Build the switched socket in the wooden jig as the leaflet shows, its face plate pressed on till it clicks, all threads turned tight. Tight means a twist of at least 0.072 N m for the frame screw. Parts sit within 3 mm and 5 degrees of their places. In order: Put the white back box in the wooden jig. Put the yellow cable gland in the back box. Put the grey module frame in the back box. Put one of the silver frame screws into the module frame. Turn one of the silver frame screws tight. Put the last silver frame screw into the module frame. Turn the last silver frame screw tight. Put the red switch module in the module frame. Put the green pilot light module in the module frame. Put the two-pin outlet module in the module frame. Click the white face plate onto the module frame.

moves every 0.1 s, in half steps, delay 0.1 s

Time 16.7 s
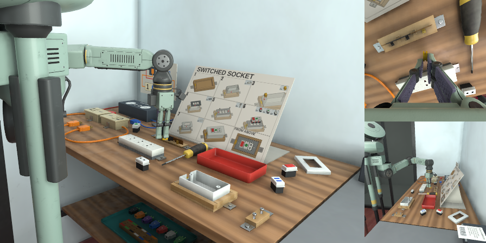C516 R484581509500600500537500407009e395522498

R524466432500584500500
R527484428500582500500
R527494428498582501500
R527498428498584501500
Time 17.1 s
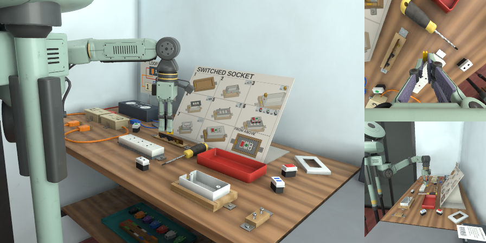C516 R489573495500600501477501403009e400521499

R526500432498584500500
R524500434500584500500
R525500430500584500500
R526500432498582500500
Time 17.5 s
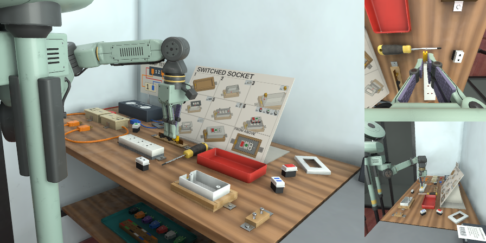C516 R495572480500600500424500435009e408525502

R527500430498584500500
R527500428500586500500e553488500
R527502428500584500500e556484497
R528500426498582500500e564498497
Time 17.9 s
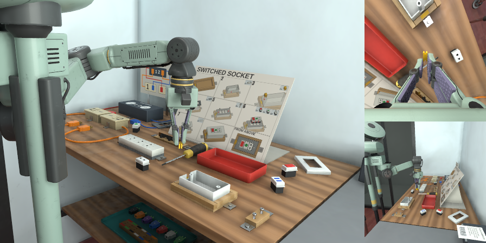C516 R501572463500600501400500499009e423524503

R529502423498582500500
R529508423500578500500
R528518426500572500500
R518530451498548500500
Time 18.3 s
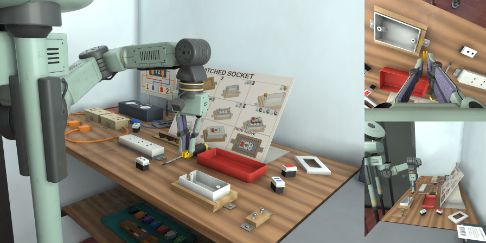C516 R507573449500600500413500550009e435526502

R508536473498528500500
R504524493
R500508498500502500500
hold
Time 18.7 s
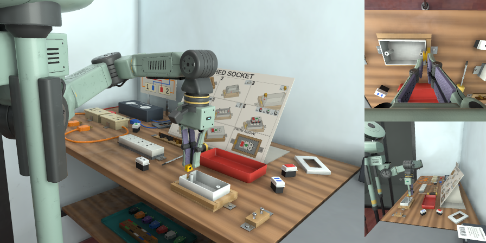C516 R510579442500600500428500569009e443530501

hold
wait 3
R500502500500502500500
R500504502
R500506502498504500500
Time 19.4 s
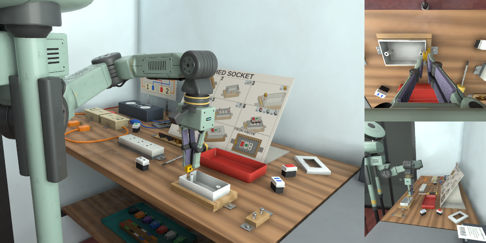C516 R509580442500600500429500570009e443530501

R500506500
R500508500
R500510500
R500512500
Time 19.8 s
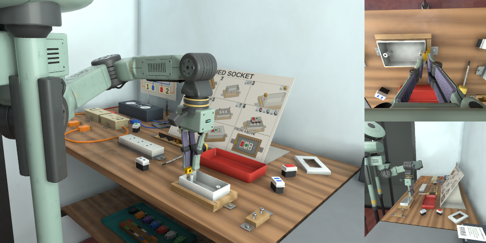C516 R509581442500600499430501571009e442532502

R500512500
R500512500
R500512500
R500512500
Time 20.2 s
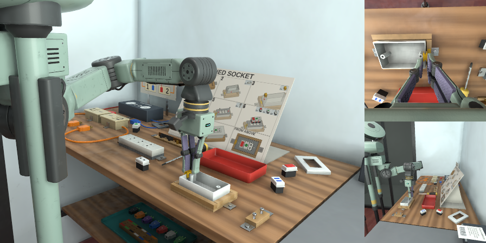C516 R509584442500600499430501571009e442533502

R500508500
hold
hold
R500502500500500500508
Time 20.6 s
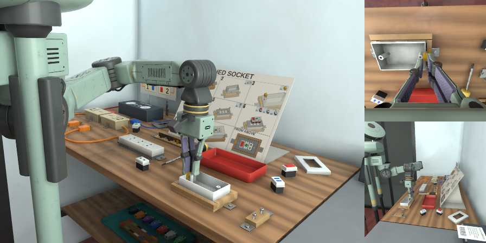C516 R509585442500600499430501571009e442534502

hold
hold
hold
R500490502500500500540
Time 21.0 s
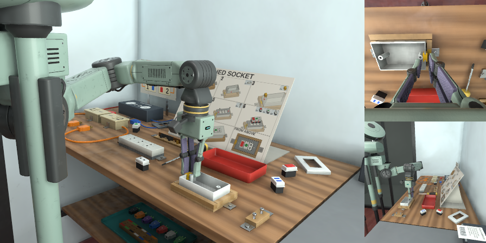C516 R509585442500600499430501571017e442534502

R497464505500500500540
R489446522500500500540
R474450558500500500540e441478507
R460466591500500500540e402470508
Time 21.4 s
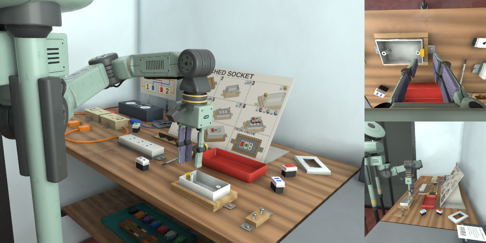C516 R508577445501600499430501571040e440531502

R450486607500500500540e388486506
R444496614500500500533e387496500
R444500616e391490491
R445500619501492502500e402492487
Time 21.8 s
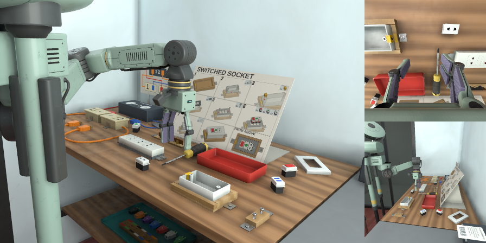C516 R497574468501600499430501571076e417528503

R443500620501472502500e413502486
R445502619502450500500e422504484
R446502617502428500500
R449500611502414500500
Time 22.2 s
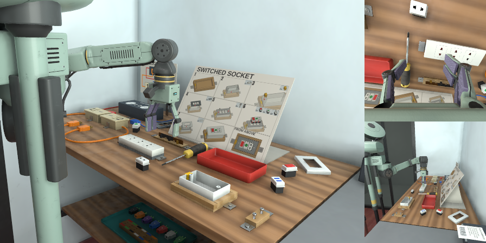C516 R485574493500600499414501551086e398528500

R450500607502408500500
R453500602501408502500
R461500596501410502500
R467500597502408500500
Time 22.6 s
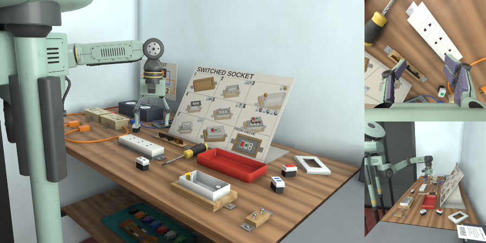C516 R474574518500600499402500479086e387525496

R473500598502406500500
R481500598502408500500
R493500599502410500500
R501500601502410500500
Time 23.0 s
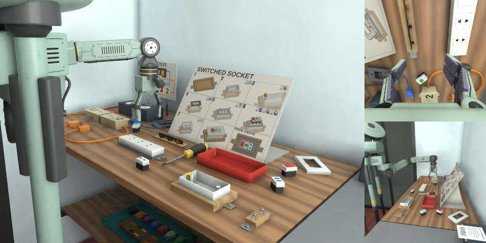C516 R469574536500600499431500428086e388523496

R513502602502408500500
R525504601502410500500
R542506602503408503500
R553512599503412503500
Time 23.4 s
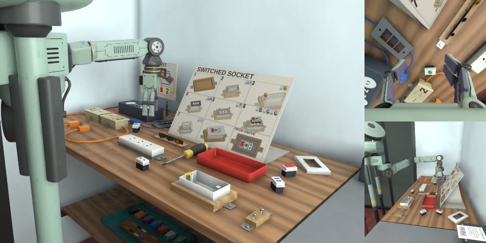C516 R472575558501600499491499400086e401523500

R559522588504422501500
R558532575504432501500
R544540549504452501500
R527538525504472501500
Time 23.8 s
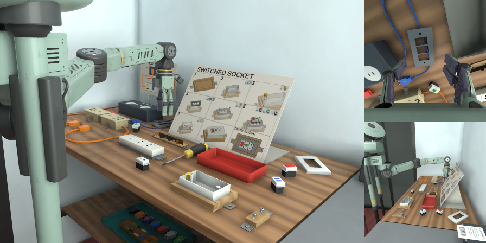C516 R483580575500600498545499411086e428528503

R514524511504486499500
R507508504
hold
hold
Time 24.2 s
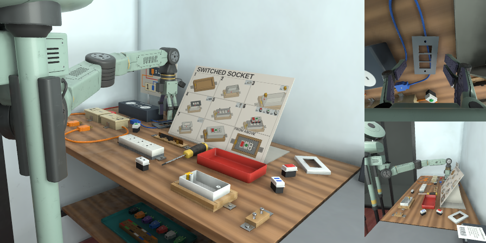C516 R485584578500600500553500415086e435531503

hold
hold
hold
R500518500
R500536500498500501500
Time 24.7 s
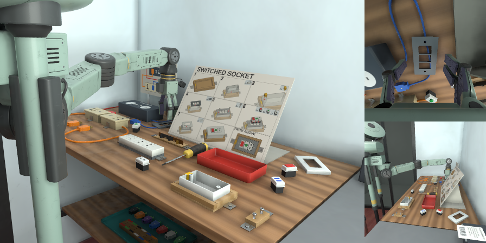C516 R485584578500600501553500415086e434531503

R500540500
R502530499
R500516498
hold
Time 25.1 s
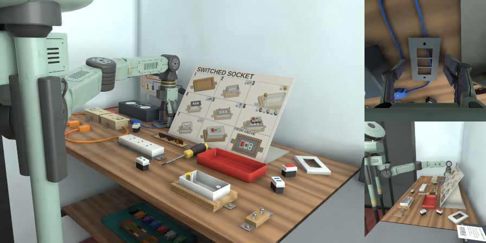C516 R485592577499600499553500415086e435535504

hold
R500500500500500500475
hold
R500500500
hold
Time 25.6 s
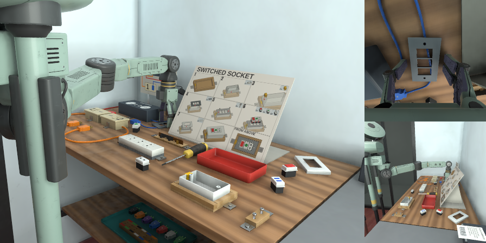C516 R485592577499600499553500415081e434535504

hold
hold
hold
R500500500500500500494
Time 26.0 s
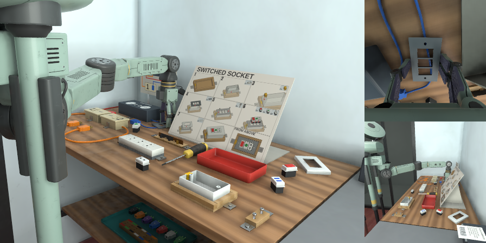C516 R485592577499600499553500415065e434535504

hold
hold
hold
hold
R498472500500504500500
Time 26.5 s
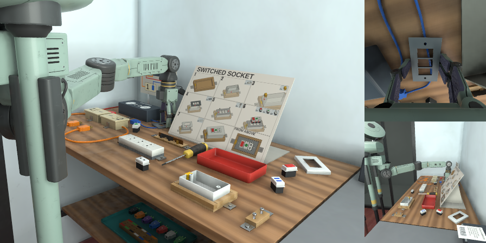C516 R485592577499600499553500415065e434535504

R490442498500506500500
R466422488500512498500
R440424476500516500500
R423444453500520500500
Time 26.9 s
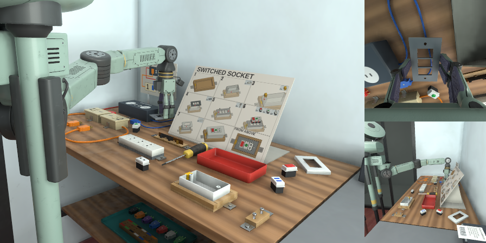C516 R481580576500600500547500412065e431530503

R420470430498522500500
R439488403496524499500
R466496385496528499500
R500500377496528501500
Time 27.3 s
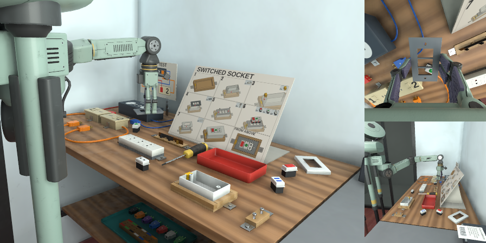C516 R467574559500600501531501405065e402521500

R521502376498528501500
R535500379498528501500
R545500379496530499500
R549500380496532499500
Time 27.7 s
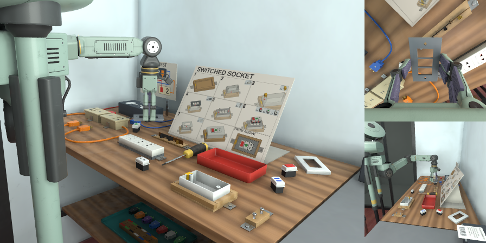C516 R471574534500600501511501401065e390518495

R553502381498532500500
R553500381498532500500
R553500381498532500500
R550500382498530500500
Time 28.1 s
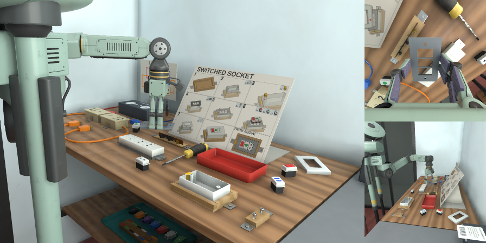C516 R482574509500600501488501401065e392516495

R550500382498530500500
R550500384498530500500e560522523
R552500383498530500500e572528525
R552502385498530500500
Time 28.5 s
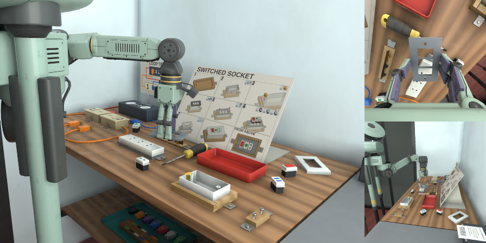C516 R493574484500600501466501406065e402516498

R552500383498530500500
R550498382498528500500
R550500384498526500500
R550500384498526500500e612512496
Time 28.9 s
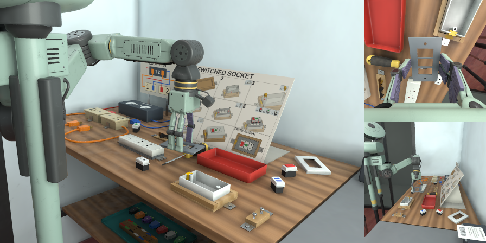C516 R504574459500600500447500415065e421515499

R550500384498524500500e619524491
R546506394498520500500e611518483
R540516411500518500500e592502475
R526530440500512498500e560504481
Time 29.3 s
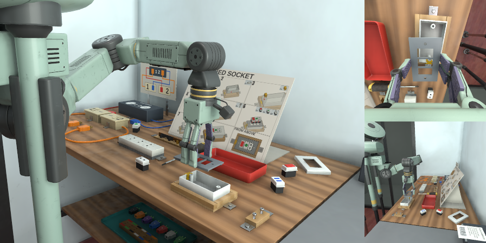C516 R514575436499600500434500425065e445517497

R514538468499506498500e530514493
R504526491
hold
R500500502
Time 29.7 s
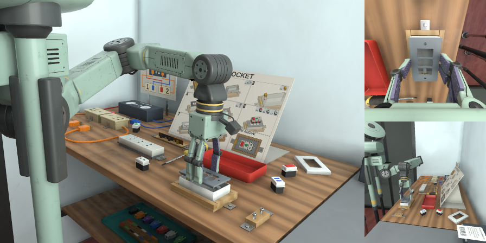C516 R517581429500600500430500428065e454519494

hold
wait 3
R500502500
R502502500502502500500
R502504500
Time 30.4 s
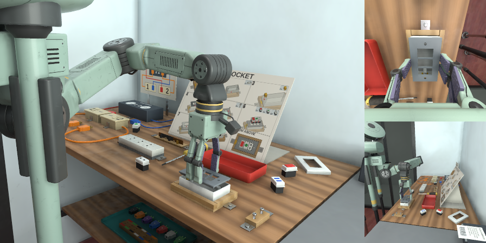C516 R517581430500600500431500428065e454519495

R500506500
R500510500
R500512500
R500512500
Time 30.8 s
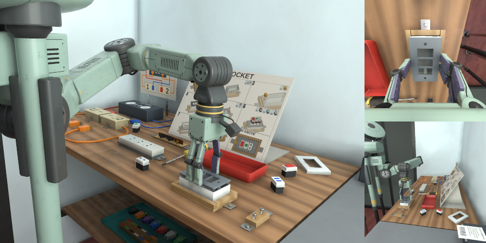C516 R517582430500600501430501429065e454519494

R500508500
hold
hold
R500502502500500500511
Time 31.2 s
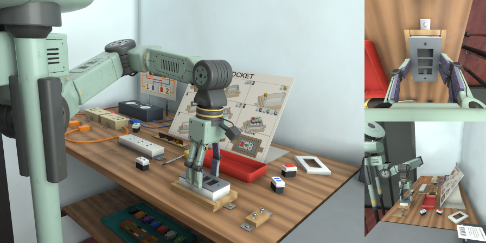C516 R517584429500600501430500429065e455520495

hold
R500500500
hold
R502494499500498500460
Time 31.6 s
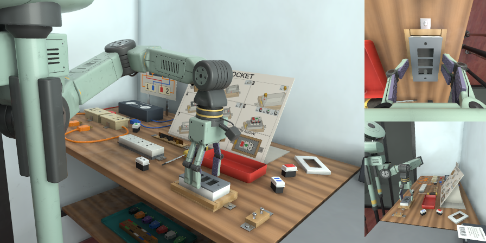C516 R517584430500600501430500429076e454520495

R505472497500490500460
R511454490500476500460
R526456475500450500460e533490481
R544472461500430500461e554496474
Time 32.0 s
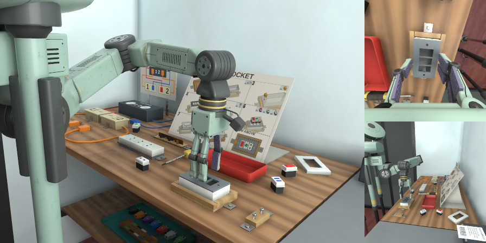C516 R518577428500600500440500420056e455517493

R551488457500420500500e558488464
R547494458500418500500e557500466
R545498459500418498500e553502467
R547502460500416498500e550498464
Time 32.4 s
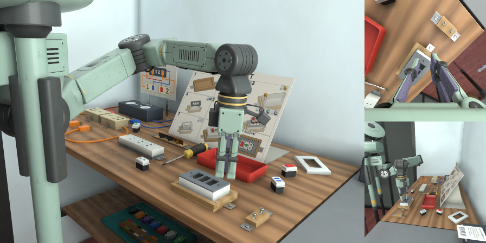C516 R529574419499600500495500400022e467516487

R547502460500416498500e552508463
R547504458500418500500e550508463
R549510456500418500500e546492455
R549516456500422498500e542488454
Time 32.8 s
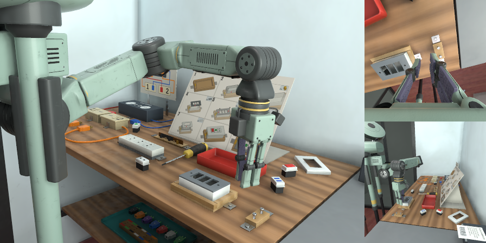C516 R539575410499600500554500416022e478517479

R536522468500442498500
R524526479500462498500
R511518490500480498500
hold
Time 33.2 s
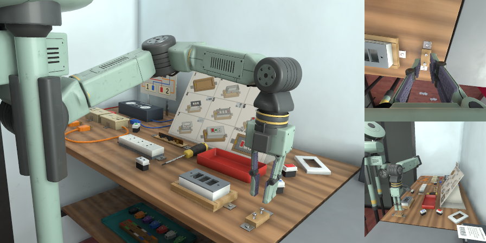C516 R546580404500600500582501442022e485516471

R500500500
hold
hold
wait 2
R500518500
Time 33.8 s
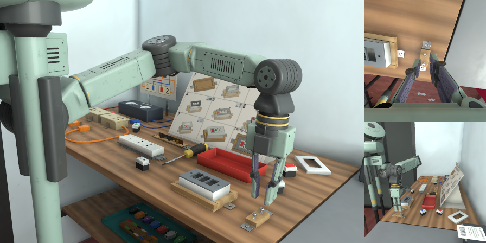C516 R546580404500600500582500443022e486516471

R500534502
R500538502498500501500
R502528500
R502516500500500500500
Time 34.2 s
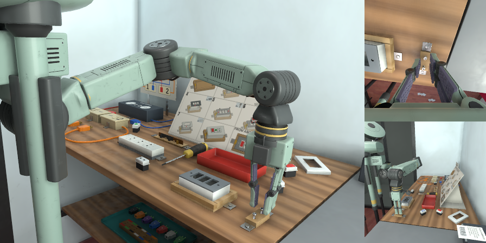C516 R546587404500600499582500443022e486519471

hold
hold
R500500500500500500485
hold
